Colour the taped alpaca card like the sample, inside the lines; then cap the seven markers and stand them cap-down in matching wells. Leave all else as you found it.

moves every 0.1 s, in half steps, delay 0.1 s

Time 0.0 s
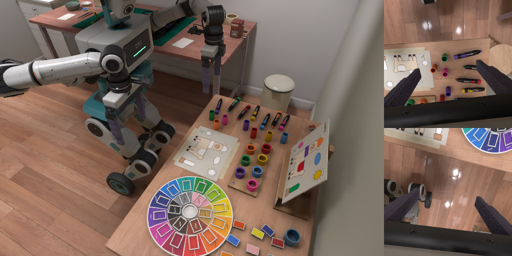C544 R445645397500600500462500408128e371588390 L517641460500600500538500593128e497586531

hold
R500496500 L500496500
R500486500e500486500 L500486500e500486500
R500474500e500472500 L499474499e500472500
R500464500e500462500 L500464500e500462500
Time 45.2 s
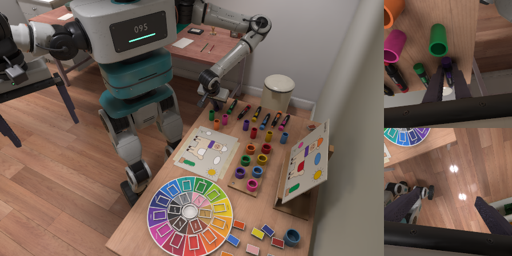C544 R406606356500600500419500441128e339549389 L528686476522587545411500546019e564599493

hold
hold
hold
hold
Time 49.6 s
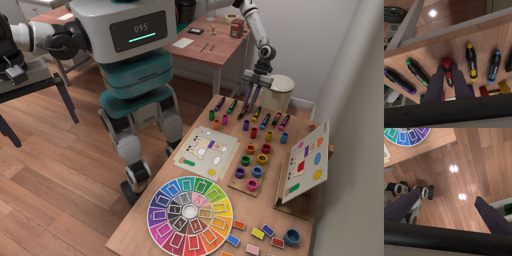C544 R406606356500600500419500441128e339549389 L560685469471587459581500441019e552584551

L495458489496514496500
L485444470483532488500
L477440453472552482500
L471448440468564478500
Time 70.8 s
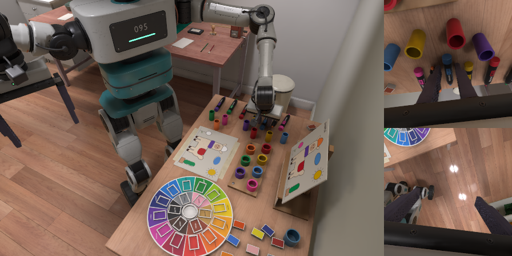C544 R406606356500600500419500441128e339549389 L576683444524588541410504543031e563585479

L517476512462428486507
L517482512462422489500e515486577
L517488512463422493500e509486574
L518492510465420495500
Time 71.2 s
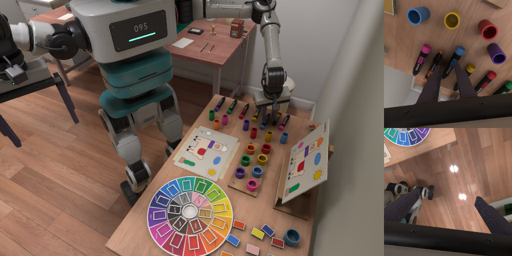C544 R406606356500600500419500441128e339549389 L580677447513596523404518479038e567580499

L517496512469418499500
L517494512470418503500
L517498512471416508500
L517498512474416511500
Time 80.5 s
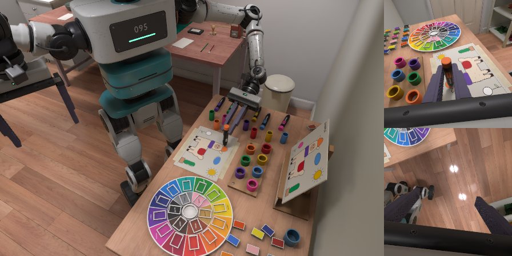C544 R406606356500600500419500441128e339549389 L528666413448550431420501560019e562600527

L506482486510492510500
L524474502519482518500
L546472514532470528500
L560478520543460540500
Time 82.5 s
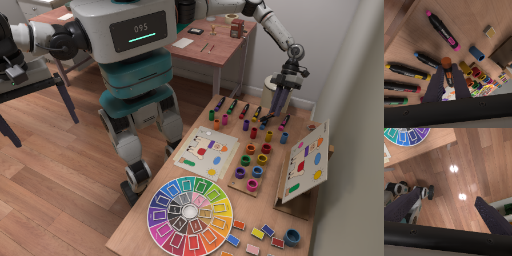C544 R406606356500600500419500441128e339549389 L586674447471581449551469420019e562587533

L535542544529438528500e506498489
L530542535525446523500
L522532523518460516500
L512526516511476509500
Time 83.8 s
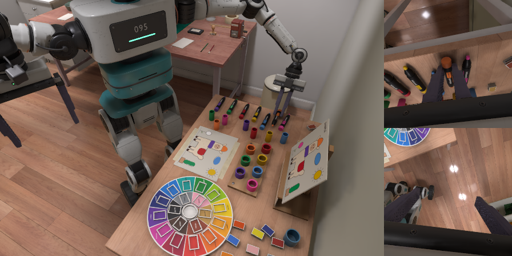C544 R406606356500600500419500441128e339549389 L595685459473587458585500447019e563589529

L501504501500502500511
L500502500
hold
hold
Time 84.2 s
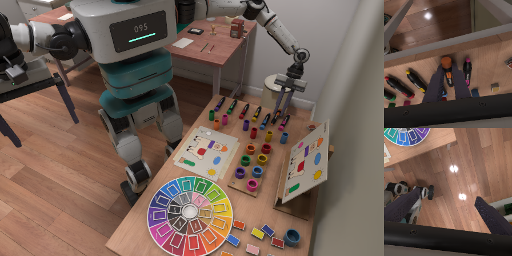C544 R406606356500600500419500441128e339549389 L595686460472587459583501445028e564589528

L500498500499502499500
L500484497500512492500
L500470494501524483500
L499468490502546473500
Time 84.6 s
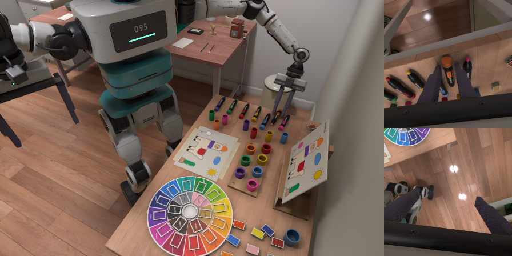C544 R406606356500600500419500441128e339549389 L595684460473587459581498442030e563589529

L500472486504566463508
L502480482504576461500
L502486484507578461500
L502490484510580464500
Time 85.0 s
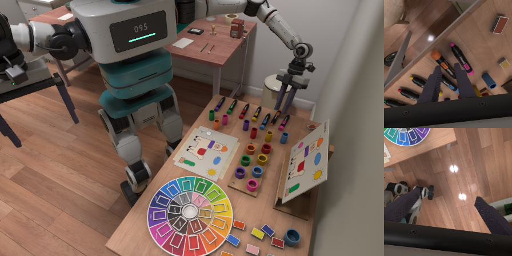C544 R406606356500600500419500441128e339549389 L595678456482595474537482409038e564585527

L501492483512582469500e510486466
L501496483515584475500e511486454
L502496484516584476500
L502498484519584479500
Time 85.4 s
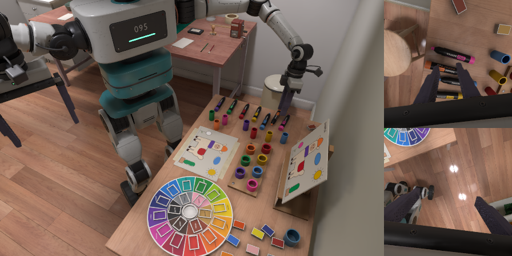C544 R406606356500600500419500441128e339549389 L596676452494599492472490405038e566583519

L502498484523584484500
L501500483524584488500
L501500483527584491500
L500502486528582495500
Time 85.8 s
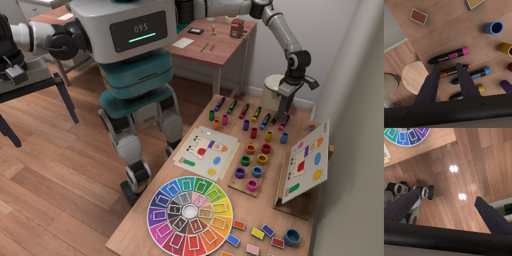C544 R406606356500600500419500441128e339549389 L596676449506599510419511442038e567582506

L500502486533582500495e495494433
L502502484535582503500e494496426
L502500482535580505500e490498428
L499504484538576508500
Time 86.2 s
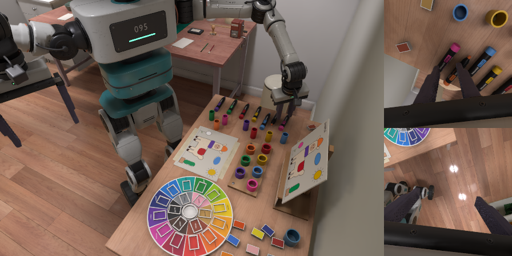C544 R406606356500600500419500441128e339549389 L596676446516595525402518497038e566581495

L500502486538572511500
L500502489532556511500
L500502492521536508500
L500502497511518503500
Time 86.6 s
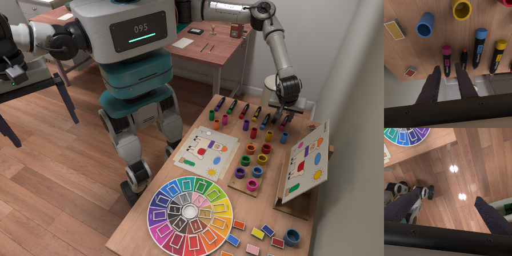C544 R406606356500600500419500441128e339549389 L596677443527588539413504550033e563583481

L500502500504506502500
L500500500
hold
L500502500
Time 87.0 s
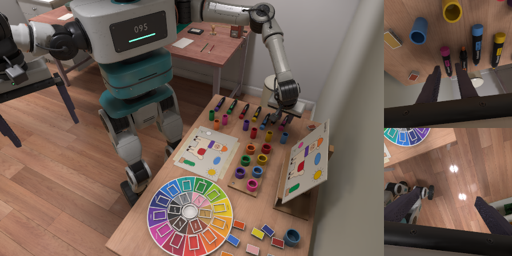C544 R406606356500600500419500441128e339549389 L596677442528586542418499557033e562583479

L500514500
L501526499
L500532497
L499532499
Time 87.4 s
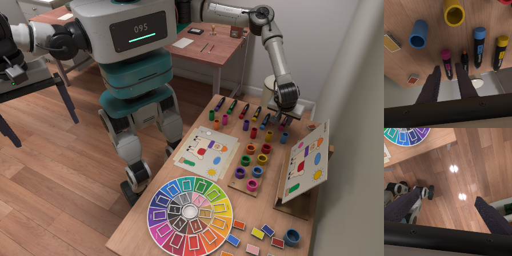C544 R406606356500600500419500441128e339549389 L597681442528586542417499556033e562585478

L500524500
L500516500499502499467
hold
L500502500500500500500
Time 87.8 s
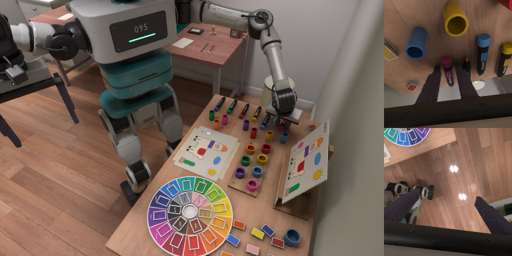C544 R406606356500600500419500441128e339549389 L596685442529586541418500557033e561588477

hold
hold
hold
L499498499499500501500
L496480496496500504500
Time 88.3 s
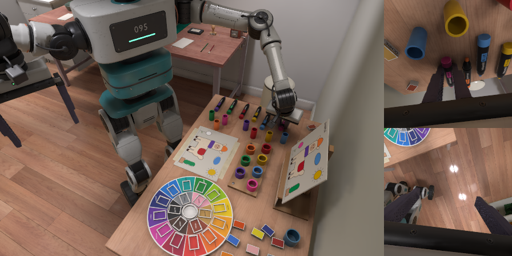C544 R406606356500600500419500441128e339549389 L596685442529586541418500557019e561588477

L490458490490502507500
L472440479477508516500
L456428470467510526500
L437428468459512533500
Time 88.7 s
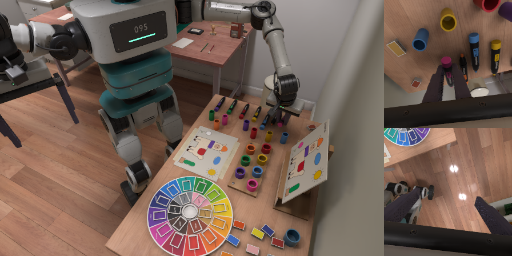C544 R406606356500600500419500441128e339549389 L592675438522593528420500560019e564582484

L425434469456514538500
L414442476456514541500
L407448480458514543500
L400456484459514541500
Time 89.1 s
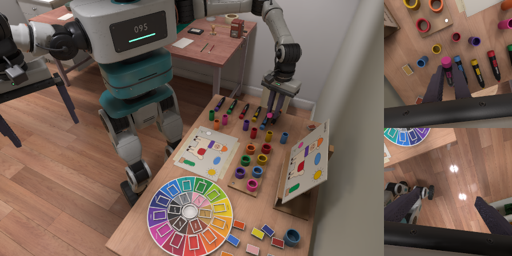C544 R406606356500600500419500441128e339549389 L575661432496600495427500568019e567577506

L397464490462514541500e491510578
L395472494463514543500
L394478498465514541500
L392486502468512541500
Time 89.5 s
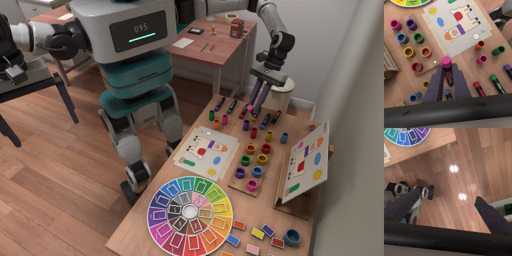C544 R406606356500600500419500441128e339549389 L552654430465588469435500576019e565580523

L392492505471512539500
L392502508472512537500
L396514510476510536500
L406530511481510532500
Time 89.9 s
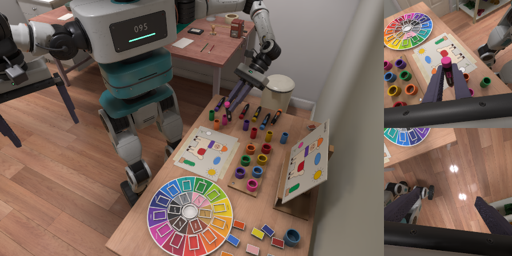C544 R406606356500600500419500441128e339549389 L529653432439566456442500581019e563585532

L418542512484508526500
L447544508490504515500
L476538506496502507500
L491524503
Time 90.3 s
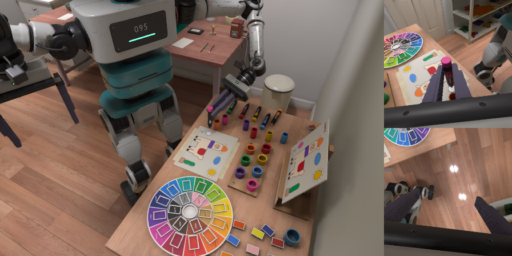C544 R406606356500600500419500441128e339549389 L514661434428551453445500584019e562591532

hold
hold
hold
L501508499
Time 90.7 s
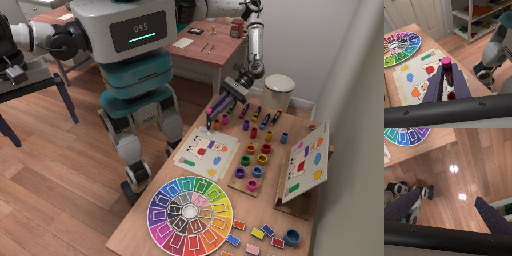C544 R406606356500600500419500441128e339549389 L513663434427550453446499584019e562592530

L501516499499500499500e503500489
L501516499
L501512499
L495508494
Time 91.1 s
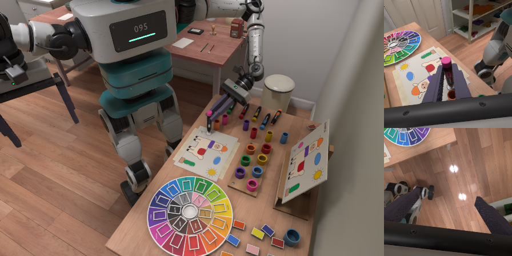C544 R406606356500600500419500441128e339549389 L514666433427550453446500584019e563592529

L493504487501500499500
L503504492
L518504502
L514504515
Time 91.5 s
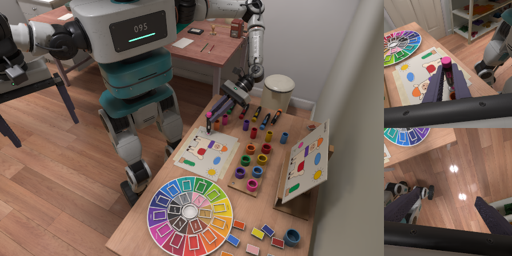C544 R406606356500600500419500441128e339549389 L514666432427550453446500584019e563593527

L501504521
L490504515
L481504504
L480504494
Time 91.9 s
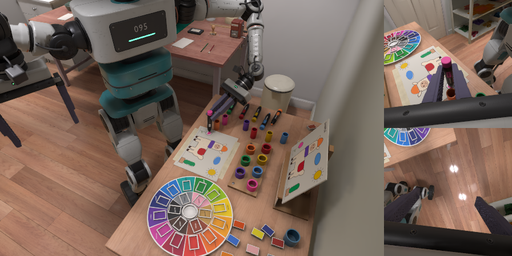C544 R406606356500600500419500441128e339549389 L514666434428550453445501584019e563592530

L488504487
L499504482
L508504482
L516504488
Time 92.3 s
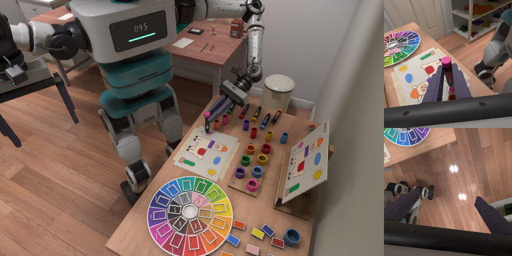C544 R406606356500600500419500441128e339549389 L512666431427550453446500584019e563593527

L521504496
L521504508
L515504516
L505504520
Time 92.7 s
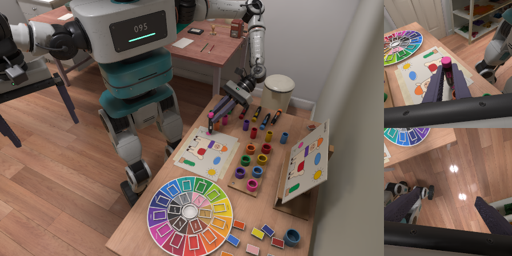C544 R406606356500600500419500441128e339549389 L515666431427550453446500584019e563593527

L494504520
L486498511
L482490501
L487474498
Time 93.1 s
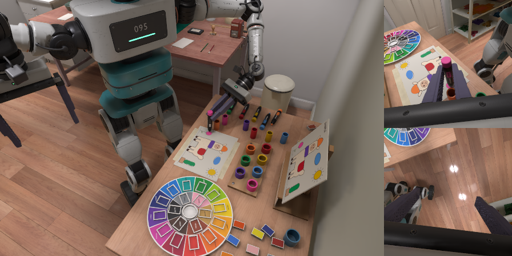C544 R406606356500600500419500441128e339549389 L514666434428551453446500584019e563592530

L503460503
L519442515
L533430524
L548436534
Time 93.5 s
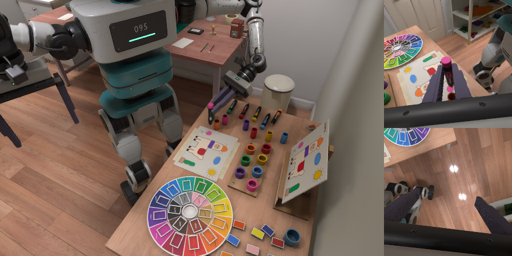C544 R406606356500600500419500441128e339549389 L516655436428551453445500584019e561589534

L558450541
L562478543
L557504540
L537524528
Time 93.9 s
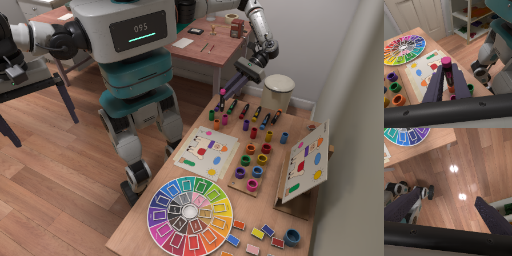C544 R406606356500600500419500441128e339549389 L529647445428551453446500584019e557585543

L517532512
L504522502
L500508500
hold
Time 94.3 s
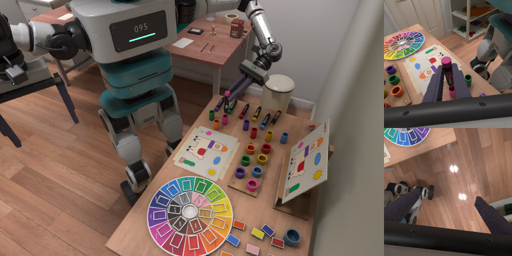C544 R406606356500600500419500441128e339549389 L532652447427550453446500584019e558586543

hold
L501508499
L501518499
L500526500
L500530500
